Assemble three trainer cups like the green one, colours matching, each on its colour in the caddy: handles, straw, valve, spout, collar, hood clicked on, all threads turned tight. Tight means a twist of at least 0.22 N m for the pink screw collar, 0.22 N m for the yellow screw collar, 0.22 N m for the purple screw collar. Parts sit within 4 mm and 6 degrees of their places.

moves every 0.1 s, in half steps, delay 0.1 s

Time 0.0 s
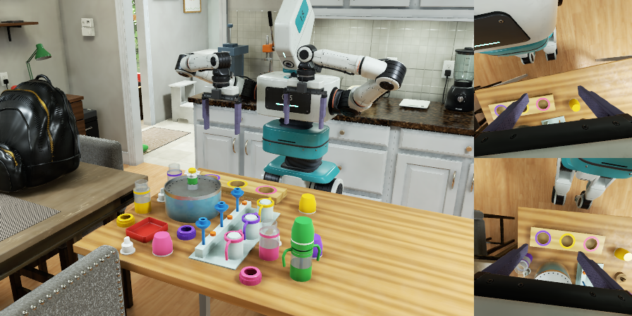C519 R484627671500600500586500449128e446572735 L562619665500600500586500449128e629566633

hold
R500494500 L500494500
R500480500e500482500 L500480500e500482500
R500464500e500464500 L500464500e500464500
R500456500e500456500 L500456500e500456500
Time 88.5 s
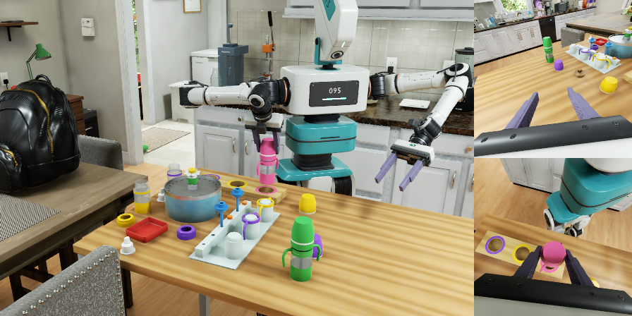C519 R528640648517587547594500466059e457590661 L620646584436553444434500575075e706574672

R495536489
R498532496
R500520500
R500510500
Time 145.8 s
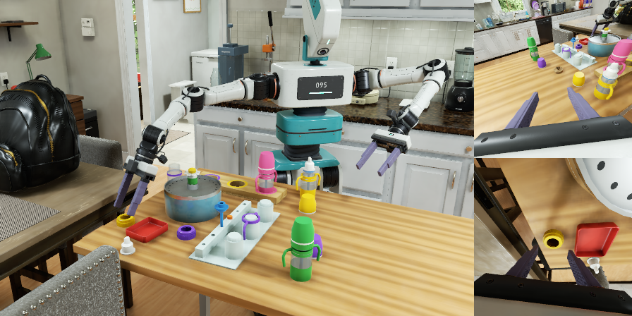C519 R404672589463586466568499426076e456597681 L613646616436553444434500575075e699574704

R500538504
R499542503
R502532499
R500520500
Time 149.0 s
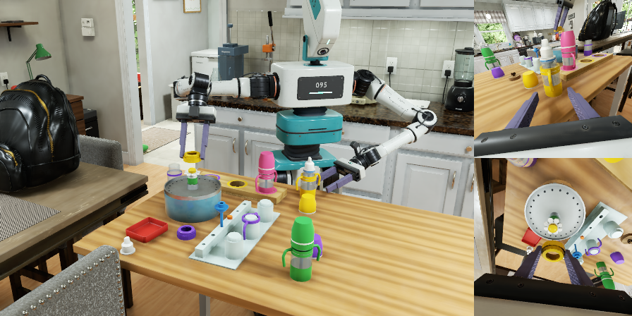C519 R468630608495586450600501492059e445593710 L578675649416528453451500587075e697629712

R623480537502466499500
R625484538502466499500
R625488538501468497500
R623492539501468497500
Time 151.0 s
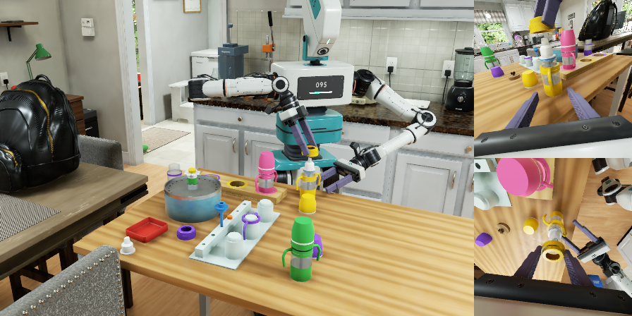C519 R567638641542587474554499584059e465585670 L578675649416528453451500587075e696629712

hold
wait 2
R498518501498500501500 L487500494
R498540501 L473500487
R497554499 L461500477
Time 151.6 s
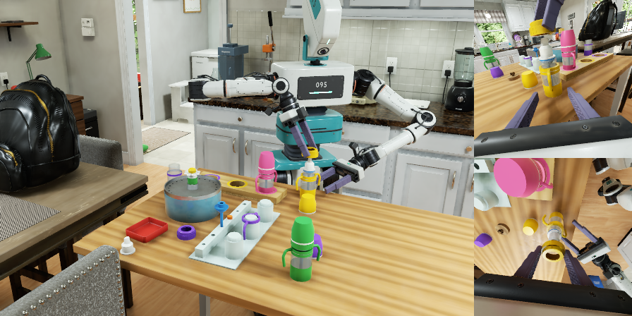C519 R567641642542587473554500584059e465586670 L576675648416528453451500587075e696629711

R498560501 L453500474
R500550500 L450500473
R500536500 L453500474
R500528500 L466500481
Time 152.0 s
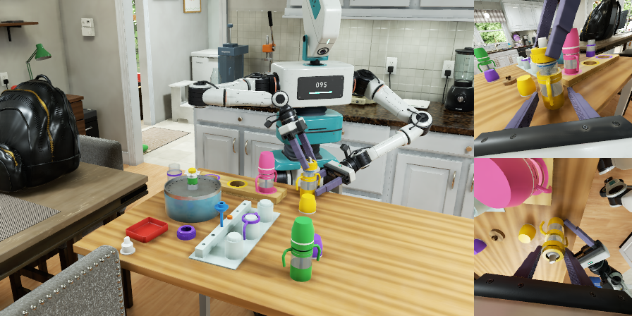C519 R567653641542587473554500584059e464591670 L564675641416528453451500587075e685626697

R501522502 L480500489
L491500495
R500502500 L497500499501500502500
hold
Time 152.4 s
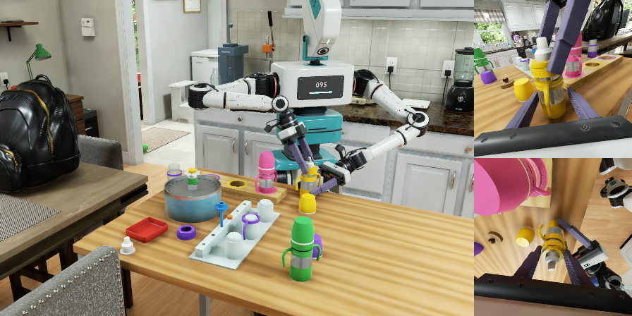C519 R567656642542587473554500584059e464593670 L561675640416527453451500587075e682627695

L500500500500500500473
L500500500
hold
hold
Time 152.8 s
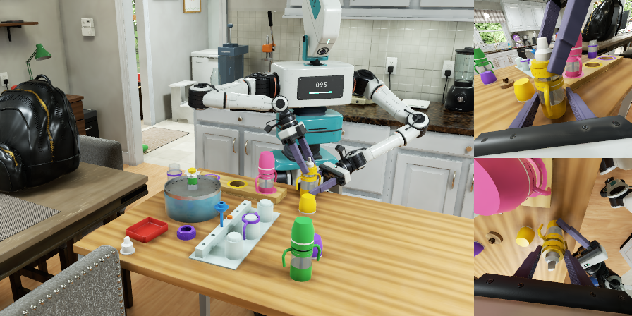C519 R567656642542587473554500584059e464593670 L561675640416527453451500587058e682627695

hold
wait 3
R499500498500500500513
hold
hold
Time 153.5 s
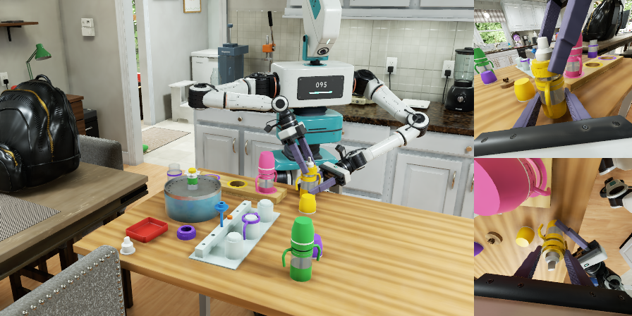C519 R567656642542587473554500584059e464593670 L561675640416527453451500587056e682627695

L500500500
hold
hold
R500500500502502504500
R501500502507508512500
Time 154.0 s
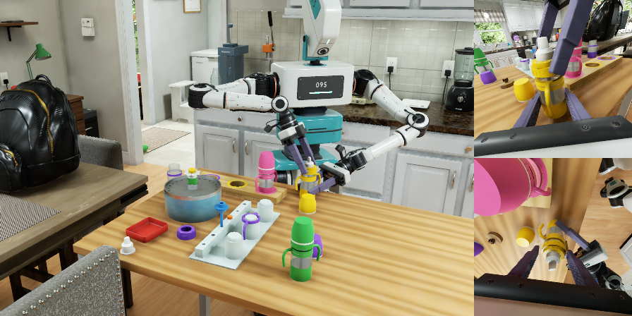C519 R567656642542587473554500584072e465592670 L561675640416527453452500587056e683627695

R502502499518518523500e556476447
R499504498530530537500
R496504502537534543500
R496502506538532541500
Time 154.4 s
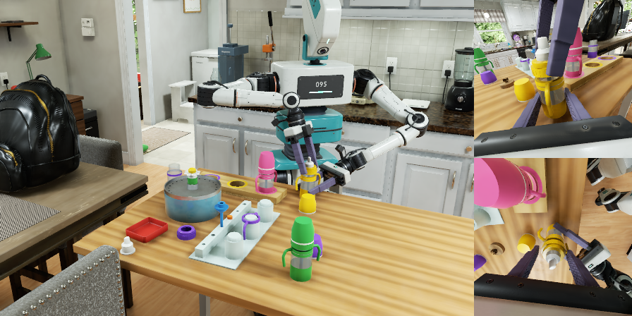C519 R567656641518597484567500574072e482587656 L561675640416527453451500587056e682627696

R494500507528524527479
R497500503513510512500
R498502501
hold
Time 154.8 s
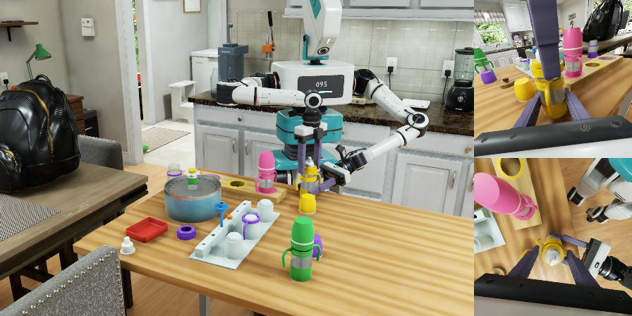C519 R566656642500600500577500564072e491585651 L561675640416527453451500587056e682627696

hold
hold
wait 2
R500500500500524500490e503490501
R500500500500550500500
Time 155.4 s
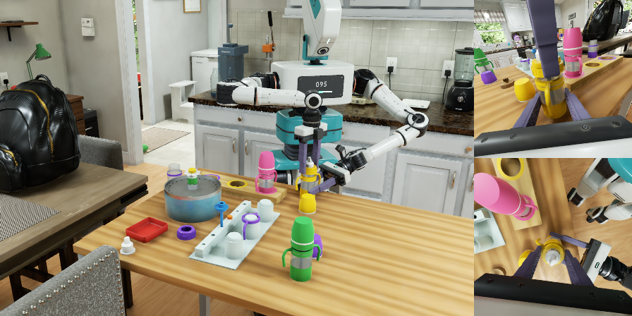C519 R566657642500600500578500562059e491584652 L561675640416527453451500587056e683627695

R500500500500576500500
R500502500500598500500
R500502500500608500500
R500502500498608501500
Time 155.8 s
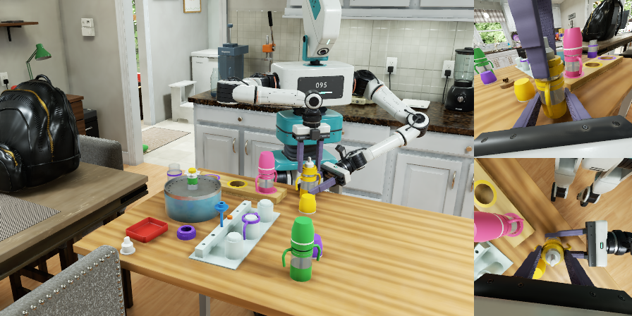C519 R566657643500600500600500503059e492584652 L561675640416527453451500587056e683627695

R499502498498608501500e498492501
R499502498500608500500
R499502498500608500500
R498502501498608501500e503490501
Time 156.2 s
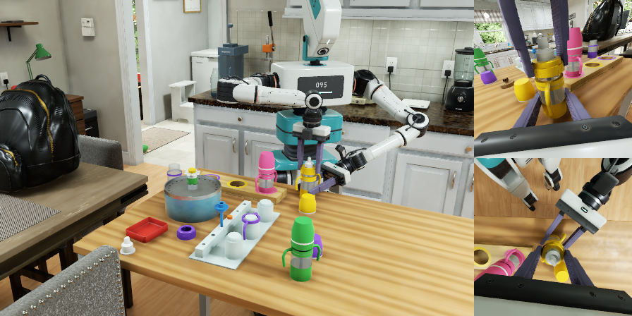C519 R566657642500600500577500436059e492583652 L561675640416527453451500587056e682627695

R498502501498610501500
R498502501500610500500
R499502498500608500500
R500502500500608500500
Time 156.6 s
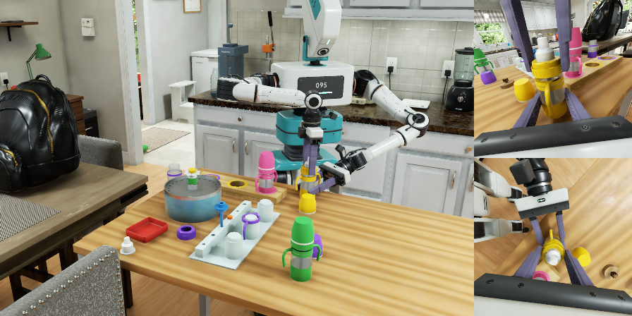C519 R566657642500600500494500400059e492582652 L561675640416527453452500587056e682626695

R500502500501608502500e500490500
R498502501501608502500
R498502501500608500500
R498502501500608500500
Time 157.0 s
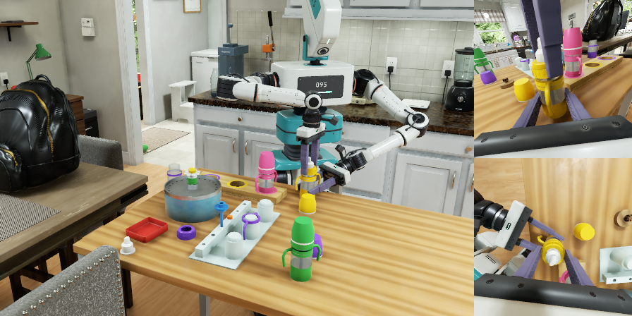C519 R566657642500600500423501437059e491581652 L561675640416527453452500587056e682627695

R500502500501610502500e504490500
R500502500501610502500
R501502502500608500500
R501502502500608500500
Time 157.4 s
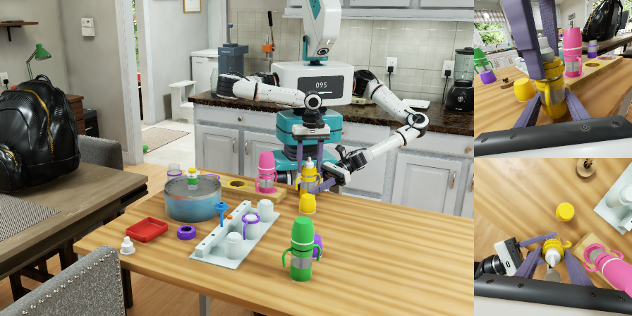C519 R566657642500600500400500505059e492579652 L561675640416527453452500587056e683627695

R500502500500608500500e504488500
R500502500500606500500
R500502500500590500500
R500502500500568500500
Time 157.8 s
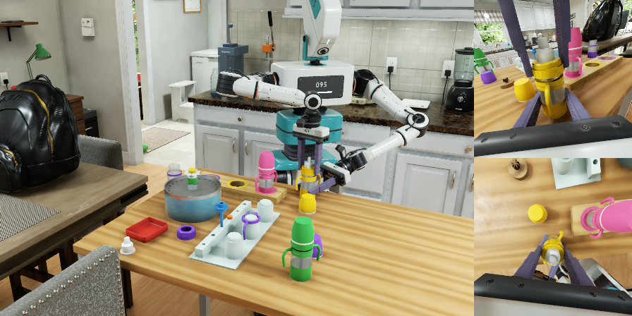C519 R566657642500600500442501581059e492577653 L561675640416527453452500587056e683627695

R500502500500538500500
R500502500500514500513
hold
R500502500500498500500
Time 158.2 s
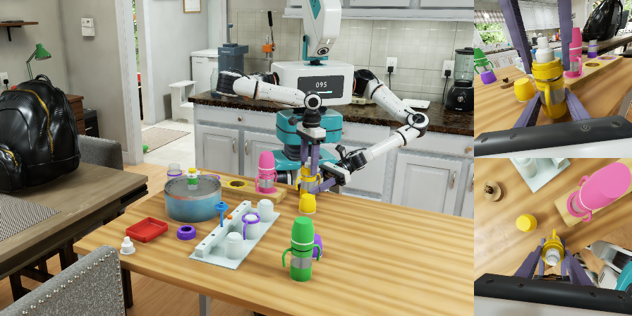C519 R566657642500600500464500593059e492577653 L561675640416527453452500587056e683627695

R500502500500478500500
R500500500500452500500
R502498499500424500500
R502500499500404500500e502502499
